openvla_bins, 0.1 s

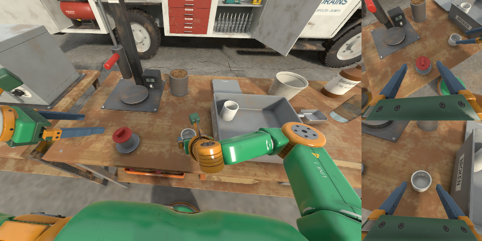R 40 69 480, -9 -3 100, 99 -13 9, 80. L -263 8 344, 33 2 94, 86 41 -31, 80. Camera 492, 0 -61 -79

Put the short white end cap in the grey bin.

127 129 138 128 128 128 255 128 128 128 128 128 128 255
